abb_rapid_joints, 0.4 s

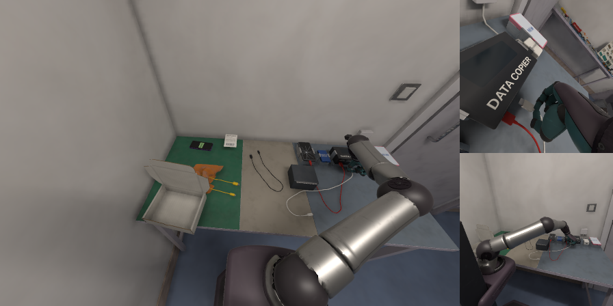R joints 55 74 52 50 94 -71 -96, 581 -460 37, -6 9 -99, -1 -100 -9, 0, tips 17 39 107, 19 52 109, 7 45 63, -10 43 56, -21 41 51. Torso joints 663. Base. Camera 22 159 729, 68 7 -73, 10 -100 0
MoveAbsJ [54.8,74.2,52.2,50.4,94.2,-71.2,-95.8], vmax, fine, tool0;
g_MoveTo 0.0;
Set_thumb [16.6,39.2,107.0];
Set_index [18.9,52.0,109.1];
Set_middle [6.9,45.3,63.0];
Set_ring [-10.0,42.7,56.4];
Set_little [-21.4,41.3,51.2];
Set_torso [662.8];
Set_base [0.0,0.0,0.0];

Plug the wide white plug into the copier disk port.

MoveAbsJ [52.4,75.7,52.3,45.6,94.5,-71.9,-97.8], vmax, fine, tool0;
Set_thumb [21.6,64.9,86.8];
Set_index [24.9,28.8,87.9];
Set_middle [6.9,45.4,62.9];
Set_ring [-10.3,43.1,56.7];
Set_little [-21.0,41.3,51.3];
